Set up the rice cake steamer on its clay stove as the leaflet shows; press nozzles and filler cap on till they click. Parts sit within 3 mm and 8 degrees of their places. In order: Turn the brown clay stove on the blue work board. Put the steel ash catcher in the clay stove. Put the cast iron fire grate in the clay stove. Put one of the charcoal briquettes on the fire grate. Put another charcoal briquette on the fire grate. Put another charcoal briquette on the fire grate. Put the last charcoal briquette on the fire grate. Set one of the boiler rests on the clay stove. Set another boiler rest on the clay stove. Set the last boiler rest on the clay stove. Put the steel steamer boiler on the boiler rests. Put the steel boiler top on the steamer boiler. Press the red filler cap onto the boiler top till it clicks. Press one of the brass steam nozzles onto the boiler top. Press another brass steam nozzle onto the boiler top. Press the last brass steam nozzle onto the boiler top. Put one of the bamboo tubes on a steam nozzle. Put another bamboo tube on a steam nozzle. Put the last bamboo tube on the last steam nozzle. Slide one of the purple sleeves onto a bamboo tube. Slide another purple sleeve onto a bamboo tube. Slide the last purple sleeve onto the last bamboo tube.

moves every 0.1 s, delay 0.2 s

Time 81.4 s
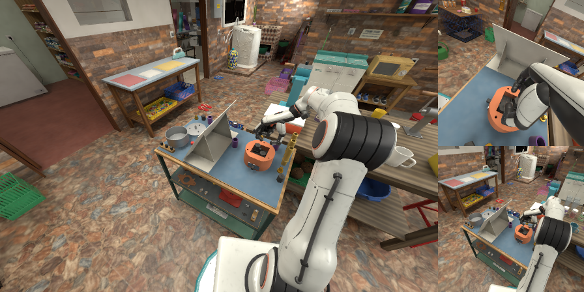C545 R564628392488596476413502550019t524538655i524595656m509562603r486558590l469556581e563548302

R500452500l500500501
R500459500
R499468499
R500482499
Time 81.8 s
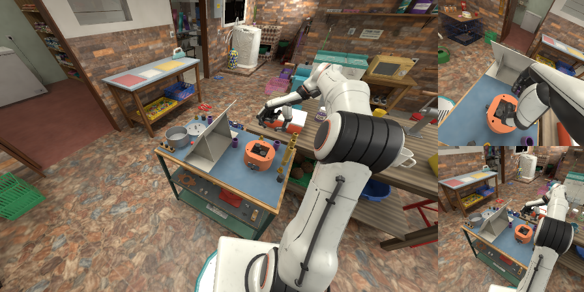C545 R564605392488596476413502550018t524538655i524595656m509561605r486558593l470555584e563547300

hold
hold
hold
B500500499
